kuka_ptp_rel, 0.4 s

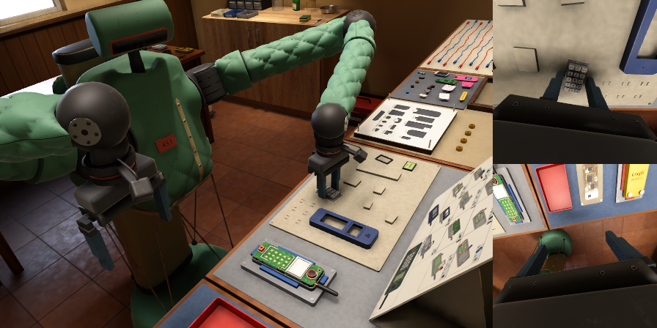R joints -1 117 21 122 -57 91 -142, 529 -438 260, 0 0 -100, 0 -100 0, 110. L joints 109 42 -106 124 -81 79 -115, 609 95 16, 0 0 -100, -26 -96 0, 43. Torso joints 493. Camera 954 -671 659, -53 65 -54, 81 57 -11

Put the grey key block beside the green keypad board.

L: PTP_REL {A1 -0.02, A2 -0.06, A3 -0.02, A4 -0.06, A5 0.03, A6 0.06, A7 -0.01}
L: GRIP(28.4)
